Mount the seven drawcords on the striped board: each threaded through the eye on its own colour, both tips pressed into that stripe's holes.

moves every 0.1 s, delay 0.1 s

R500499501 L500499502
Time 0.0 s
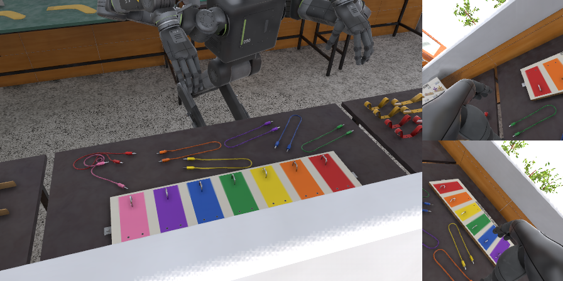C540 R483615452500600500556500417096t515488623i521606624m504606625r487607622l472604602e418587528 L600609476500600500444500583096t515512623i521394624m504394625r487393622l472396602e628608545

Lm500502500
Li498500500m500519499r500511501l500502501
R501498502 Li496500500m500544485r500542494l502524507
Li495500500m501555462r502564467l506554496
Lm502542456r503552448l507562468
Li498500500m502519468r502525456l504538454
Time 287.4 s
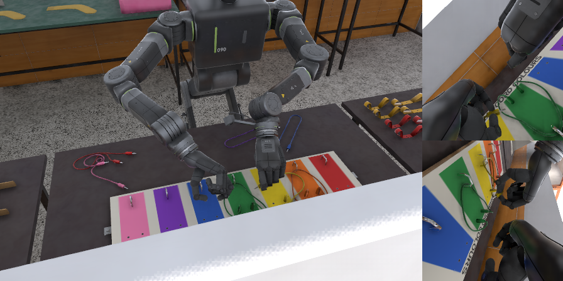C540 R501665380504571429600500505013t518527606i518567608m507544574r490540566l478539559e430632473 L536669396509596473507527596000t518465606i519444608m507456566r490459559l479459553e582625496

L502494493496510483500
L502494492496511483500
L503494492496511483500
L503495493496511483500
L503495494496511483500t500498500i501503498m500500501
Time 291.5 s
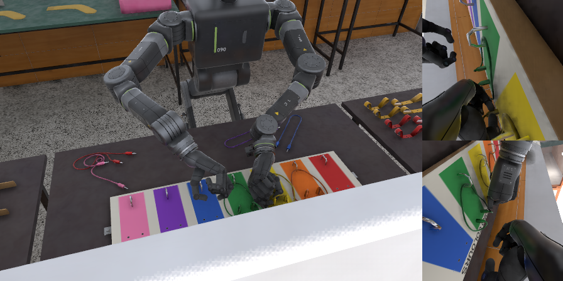C540 R501665380504571429600500505013t518527606i518567608m507544574r490540566l478539559e430632473 L544679390554552434576503565000t517464606i518444609m507455563r490457556l478458551e583636498

L502502502
L501500501500500500500t503484491i504517489
L501499501t501494497i501506497
Lt500501500i500499500
hold
Lt500502500i500498500
Lt500503501i500497500
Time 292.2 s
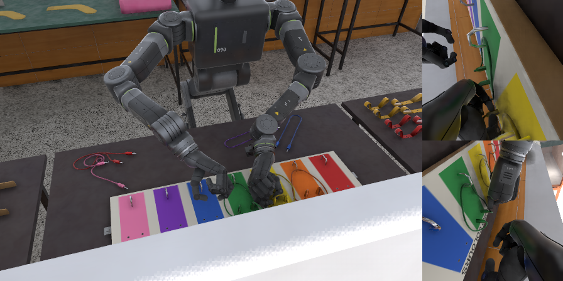C540 R501665380504571429600500505013t518527606i518567608m507544574r490540566l478539559e430632473 L544679391554552434576503565001t517465606i518443609m507455563r490457556l478458551e583636498

Lt500507500i499492499m500501502r500501501l500501501
Lt501508501i499491499m500501505r500501504l500500503
Lt501504500i499494500m500502507l500501504
Lt501500500i500498500m499501507r500501507l501503504
L499497503m499500506l501502505
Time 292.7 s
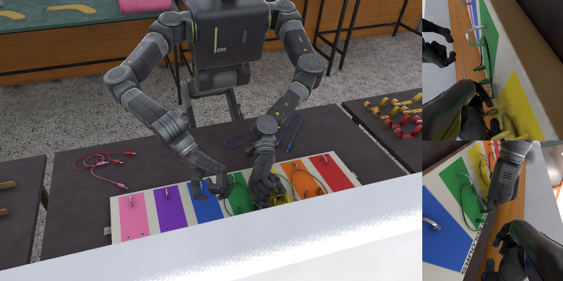C540 R501665380504571429600500505013t518527606i518567608m507544574r490540566l478539559e430632473 L545679390555552434576503565013t517473607i518435608m507456568r490458559l478459554e584636498

L493491509r500501505
L488482517r500500502
L488467520499498502500m500500501r500500501l501500502
L493457521499496505500r500500501e514481499
L500463523498492509500
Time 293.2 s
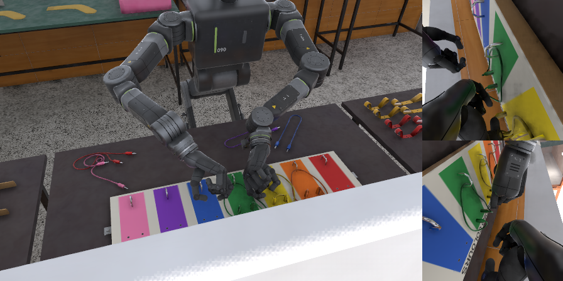C540 R501665380504571429600500505013t518527606i518567608m507544574r490540566l478539559e430632473 L540670396554552434575505566011t518471606i518434608m506457574r490459565l479461559e589632498

L505478526498489513500
L508493527497487515500
L509497526497486516500
L509499525497486516500
L508499523497486516500
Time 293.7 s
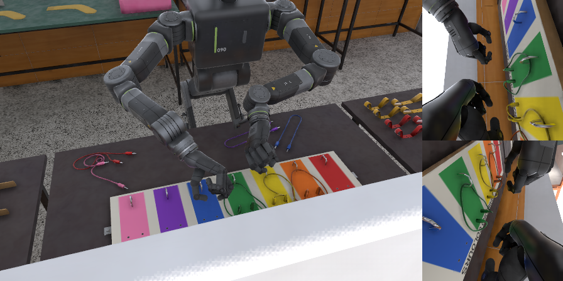C540 R501665380504571429600500505013t518527606i518567608m507544574r490540566l478539559e430632473 L542663408553561441560522577011t518471606i518434608m506457574r490460566l479461560e595634501

L508500523497486516500e507514506
L508499522496487516500
L508499522496487516500
L507499522497486516500
L507499522497486516500
